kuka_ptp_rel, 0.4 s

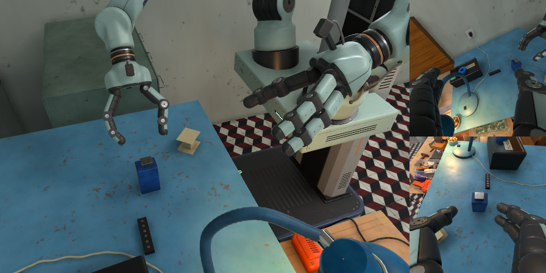R joints -25 49 -6 87 27 50 -22, 620 166 132, -1 69 -72, 100 0 -1, 83, tips 0 -56 177, 15 50 178, -15 50 178. L joints -12 -40 -30 142 -41 13 63, 431 436 336, 88 1 -47, -16 -93 -32, 152, tips 0 92 177, 15 -91 178, -15 -91 178. Torso joints 391. Camera 675 816 676, -25 -71 -66, -95 33 0

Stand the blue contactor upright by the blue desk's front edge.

R: PTP_REL {A1 -0.51, A2 0.84, A3 -0.41, A4 -1.42, A5 -1.22, A6 0.95, A7 0.28}
R: GRIP(81.2)
R: SET_thumb({thumb_x 0.0, thumb_y 1.2, thumb_z 0.0})
R: SET_index({index_x 0.0, index_y -0.5, index_z 0.0})
R: SET_middle({middle_x 0.0, middle_y -0.5, middle_z 0.0})
L: PTP_REL {A1 -0.09, A2 0.06, A3 -0.13, A4 -0.05, A5 0.00, A6 -0.03, A7 -0.03}
